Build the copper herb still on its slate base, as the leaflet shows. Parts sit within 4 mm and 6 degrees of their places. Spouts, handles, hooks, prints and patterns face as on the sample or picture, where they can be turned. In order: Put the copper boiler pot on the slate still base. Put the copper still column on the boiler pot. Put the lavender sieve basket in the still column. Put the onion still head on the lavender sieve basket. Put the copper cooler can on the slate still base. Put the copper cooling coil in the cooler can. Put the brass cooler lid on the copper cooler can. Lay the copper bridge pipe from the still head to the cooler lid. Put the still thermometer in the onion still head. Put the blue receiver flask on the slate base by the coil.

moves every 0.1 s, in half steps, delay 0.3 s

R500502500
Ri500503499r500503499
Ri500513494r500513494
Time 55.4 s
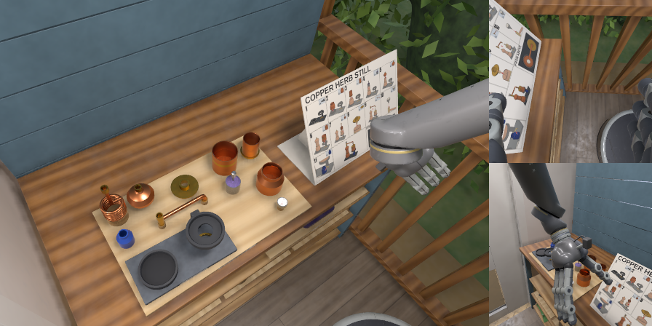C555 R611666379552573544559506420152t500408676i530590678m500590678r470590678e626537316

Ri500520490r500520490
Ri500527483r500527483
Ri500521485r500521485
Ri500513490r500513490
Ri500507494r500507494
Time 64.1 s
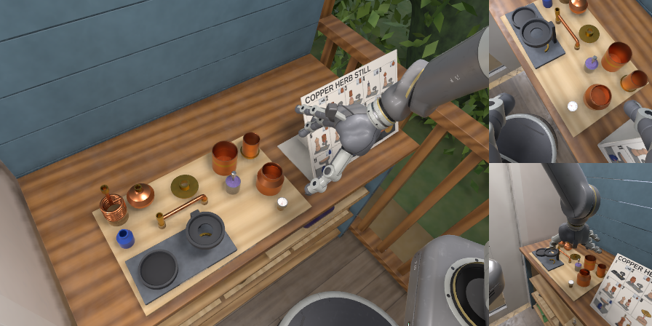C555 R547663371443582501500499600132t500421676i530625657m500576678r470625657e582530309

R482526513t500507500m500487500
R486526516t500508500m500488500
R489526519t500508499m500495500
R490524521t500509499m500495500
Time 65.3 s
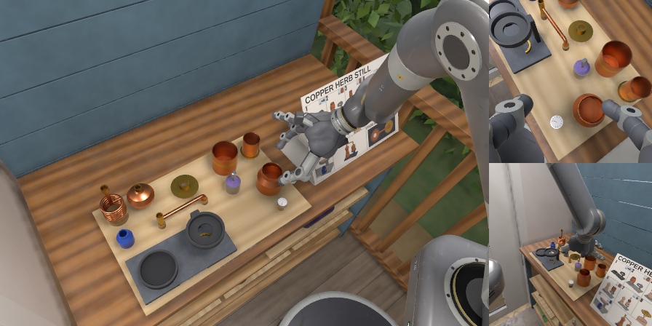C555 R538680383443582501500499600082t500442676i530624657m500547678r470624657e562545325

R497534530t500507500i500498501m500488499r500498501
R499542534t500502500i500501499m500501500r500501499
R498550537t500502500i500503497r500503497
R497548526
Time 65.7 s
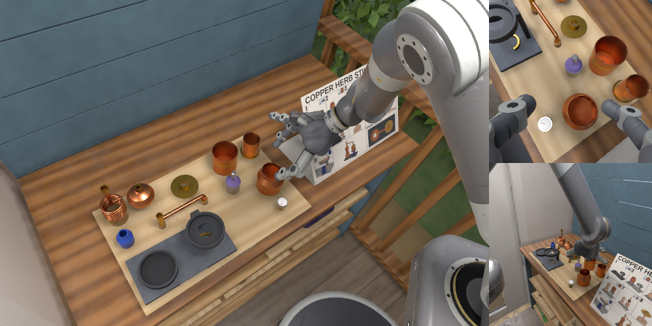C555 R537687390443582501500499600077t500446676i530622659m500546678r470622659e557552331

R499538512
R501522502
Ri500504496r500504496
hold
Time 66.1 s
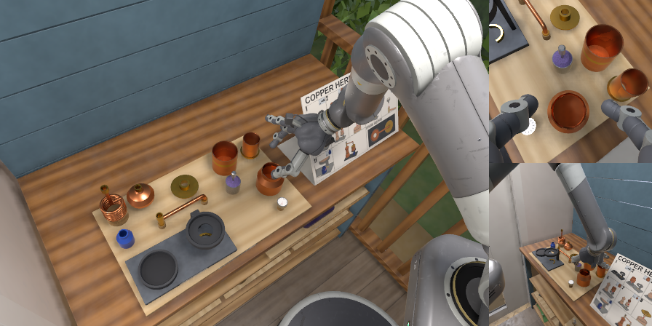C555 R536696395443582501500499600079t500447676i530622660m500550678r470622660e554561339

hold
Ri500505496r500505496
R500504500
R500514500i500503497r500503497
R502524499
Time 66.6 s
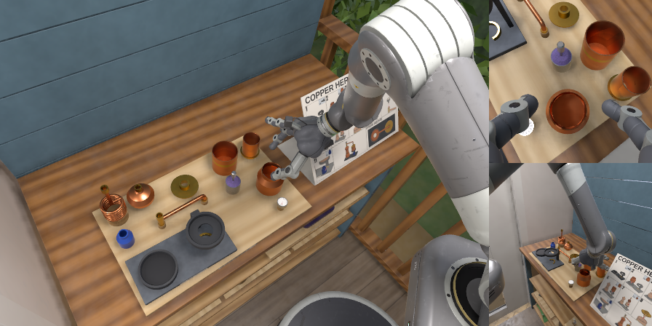C555 R536697395443582502501498600079t500447676i530622659m500550678r470622659e554562339

R502536499i500499500r500499500
R503542501
R503542501
R502540499i500501500r500501500
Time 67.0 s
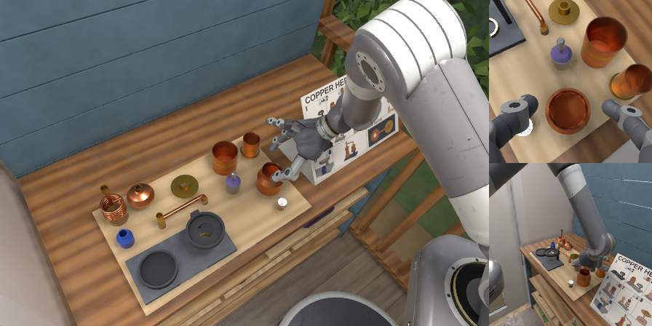C555 R537702395443582501500499600079t500447676i530625657m500550678r470625657e553565342

R502532499i500500501r500500501
R500522500i500500501r500500501
R500512500
R500506500
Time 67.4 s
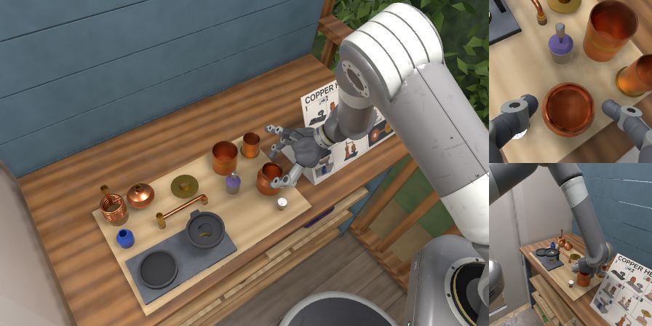C555 R537710395443582501500499600079t500447676i530626656m500550678r470626656e551571346

Ri500501499r500501499
Rr500502498
Rt500504500m500496500r500502498
R500502500501500502500t500505500m500495500
Rt500505500m500495500r500502498
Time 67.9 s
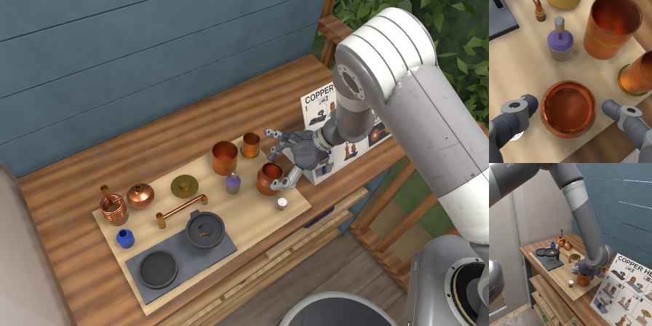C555 R537711395443582502501498600079t500448676i530623658m500550678r470623659e551572346

Rt500505500m500495500
Rt500505500m500495500
Rt500505500m500495500
Rt500505500m500495500
Rt500505500m500495500
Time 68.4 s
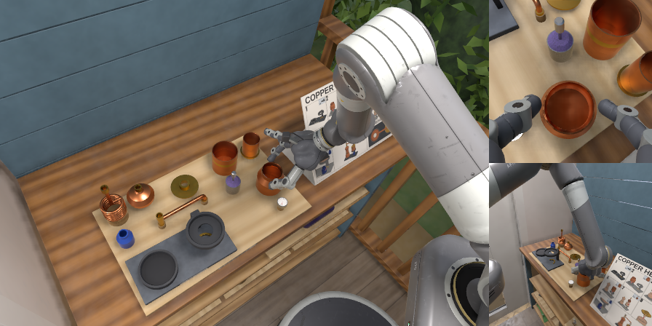C555 R537711395442582502501498600068t500453676i530623658m500544678r470622659e551572347

Rt500500499m500495500
Rt500504499i500501499m500495499r500502498
Rt500512498i500498501m500483496r500499501
Rt500519496i500494505m500473492r500495504
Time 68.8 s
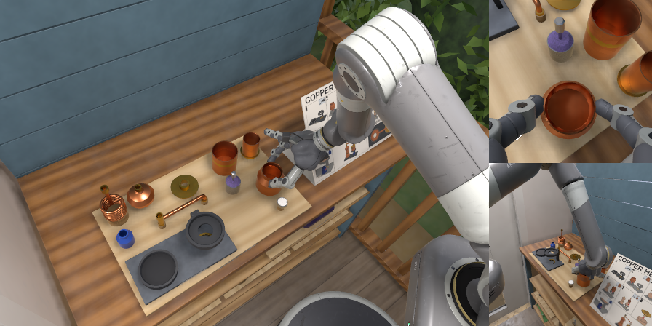C555 R537711395442582502501498600059t500457676i530623658m500539678r470622659e551572347

R500500500t500521495i500492506m500471491r500492506
R499494498t500521495i500494505m500470491r500491506
R497486495i500496503r500492506
R493472490i500498501r500492505e496476475
R488456484500498500500r500492505
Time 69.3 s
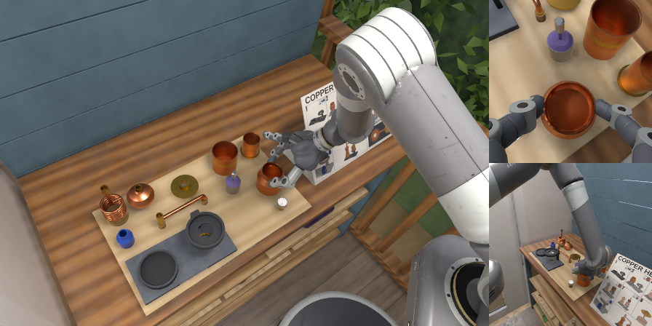C555 R537711395442582502501498600056t500458675i530612667m500538678r470615665e551572346

R479440472500496500500i500498501r500494504
R472430462500496500500i500495503r500493504
R466426454500494500500
R457426450500494500500i500495503r500498501
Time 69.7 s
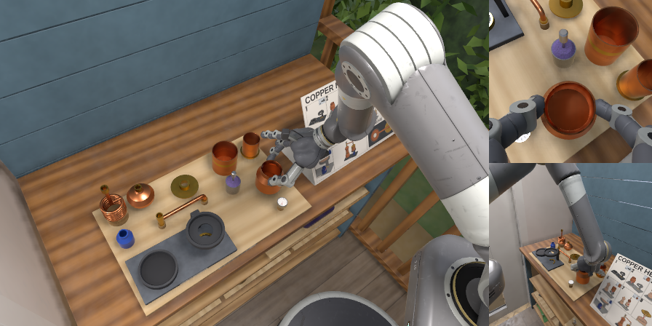C555 R535704393442582502500498600056t500459675i530609670m500538678r470605671e552564339

R452432444i500496502r500498501
R446438440500496500500
R441446435
R438454435498496501500i500497501
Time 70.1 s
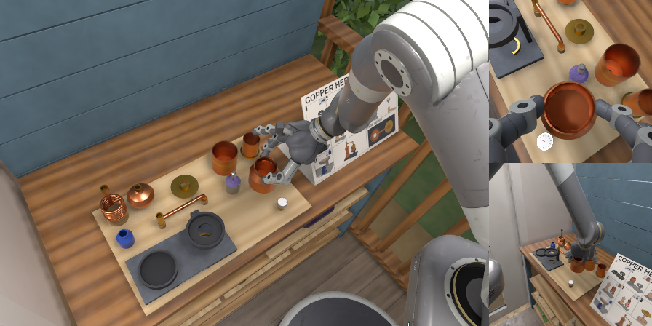C555 R526687382442582500496497600056t500459675i530603673m500538678r470600674e555550323

R434464435498496501500
R430472432i500497501r500499500e509478437
R428480431500498500500i500496502
R423486431500496500500
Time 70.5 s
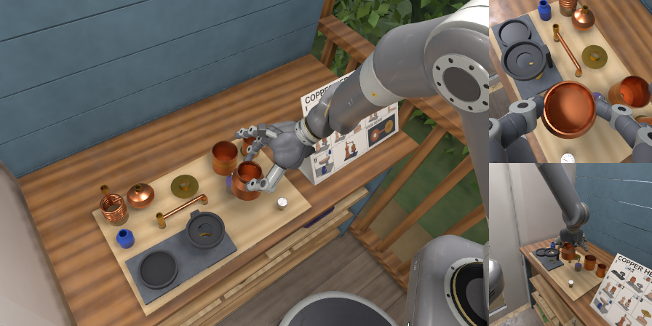C555 R513676368442582498494498600056t500459675i530599674m500538678r470599675e560541308

R422492434r500497501
R423496435500496500500
R422504438
R421512439501496502500
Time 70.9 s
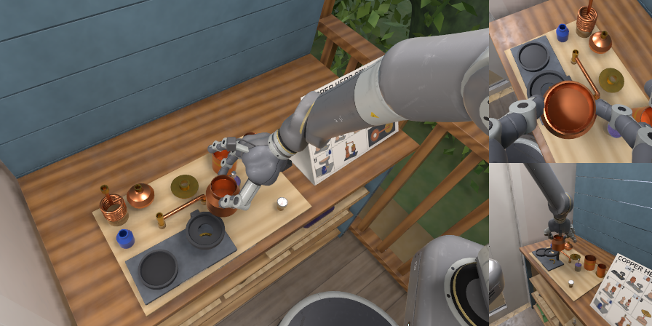C555 R497672353443582497492498600056t500459675i530595676m500538678r470598675e560539297

R422524443499494503500
R427536447498494501500
R437552453500494500500
R446564458501494502500
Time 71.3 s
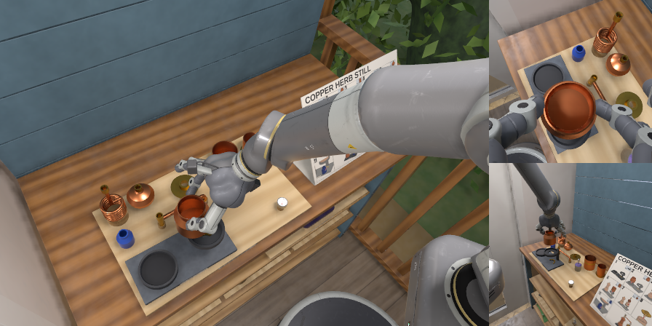C555 R481673341443582496490498599056t500459675i530595677m500538678r470595676e556541291

R459574467501496502500e442558482
R471576477501496502500
R483566484
R491554491501498502500
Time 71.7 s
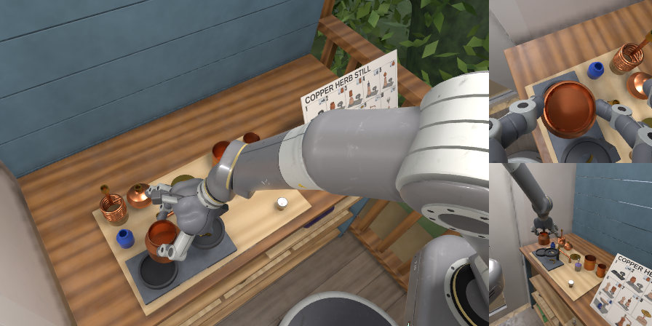C555 R466686329443582493485498599056t500459675i530595677m500538678r470595676e541553286

R498536496500498500500
R499520498
R500508500
hold
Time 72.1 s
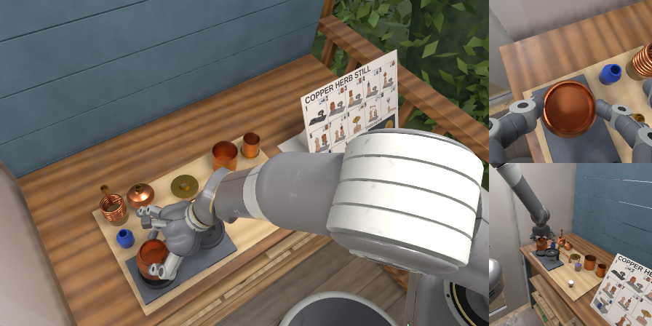C555 R462699326443582492483498598056t500459675i530595677m500538678r470595676e534563285

hold
hold
hold
hold
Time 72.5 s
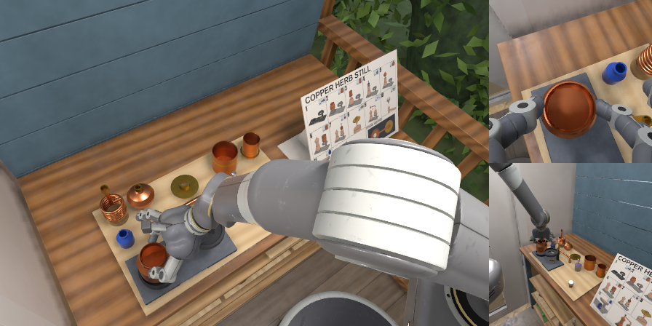C555 R462701325443582491482498598056t500459675i530595677m500538678r470595676e533564285

R503498501
hold
hold
hold
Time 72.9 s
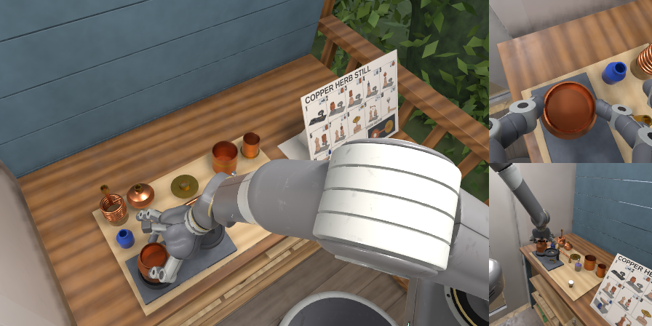C555 R462701326443582491482498598056t500459675i530595677m500538678r470595676e533564285

R500510500
R498518501
R498522501
R500520500
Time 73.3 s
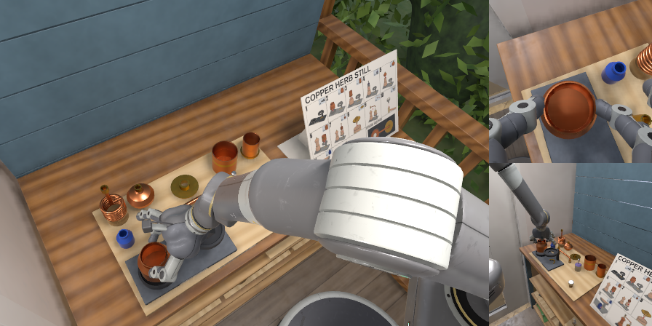C555 R462701326443582491482498598056t500459675i530595677m500538678r470595676e533564285

R502518499
R502514499
R503508501
R503504501
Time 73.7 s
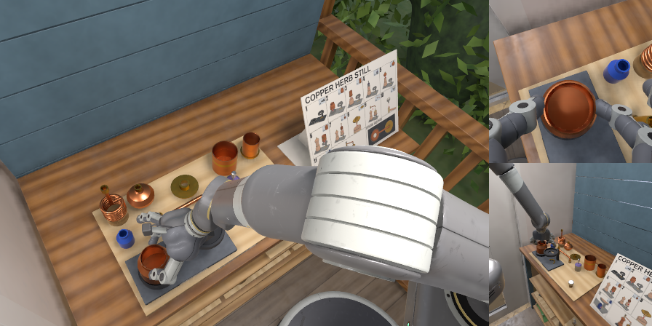C555 R461706326443582491482498598056t500459675i530595677m500538678r470595676e530568285

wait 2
R500506500t500510498m500484496
Rt500499500m500499500
Rt500498500m500501500
Rt500498500m500502500
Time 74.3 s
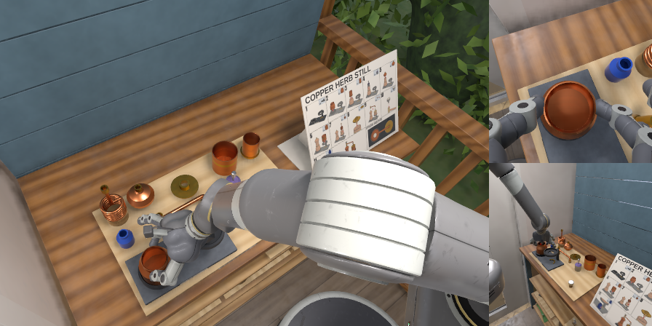C555 R461707326443582491482498598057t500458675i530595677m500538678r470595676e530568285

Rt500497500m500503500
Rt500493500i500508496m500508500r500508496
Ri500517491r500519490
Rt500496500i500518489r500520488
Rt500499500i500515490m500502500r500515490
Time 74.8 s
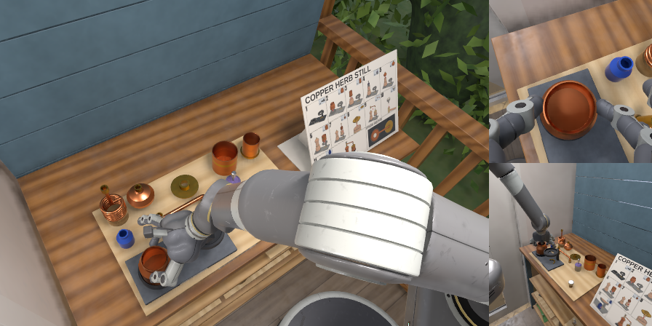C555 R461707326443582491482498598065t500454675i530597676m500543678r470597675e530569285

Ri500512491r500510492
R503494501i500510492r500511491
R508478503i500507494r500505496
R521462512501502497500t500501500m500499500r500504497
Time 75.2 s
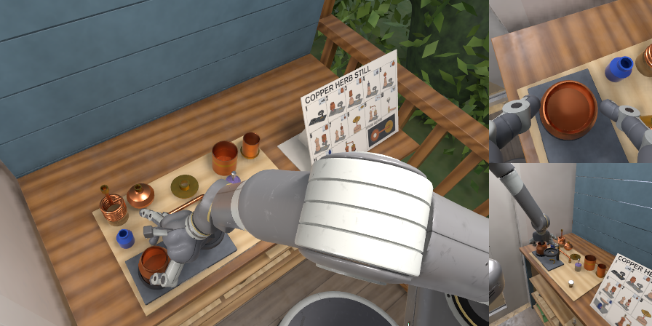C555 R461707326443582491482498598074t500450675i530617663m500547678r470617663e530568285

R538450530501506493500
R548452552499510489500i500501499
R557466574498514487500
R558480590500514487500
